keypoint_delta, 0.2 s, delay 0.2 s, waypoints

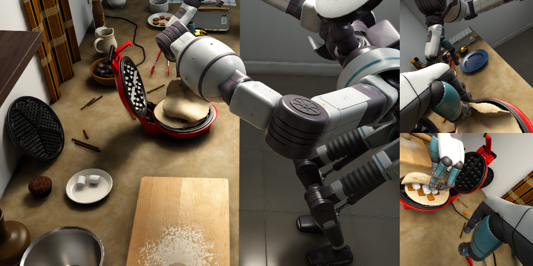R -72 860 1379, 0 100 0, -77 0 -63, 13, tips 21 34 154, 23 81 155, 8 54 93. L -54 854 1192, 0 100 0, 4 0 -100, 0, tips 20 -47 153, 34 -60 154, 7 -62 153. Camera 999, 0 67 74, 100 0 0

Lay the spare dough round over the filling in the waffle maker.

R500500500504499502497499496t500500500i500500500m500500500 L500522507499501501499501501t504475490i494515493m500505497
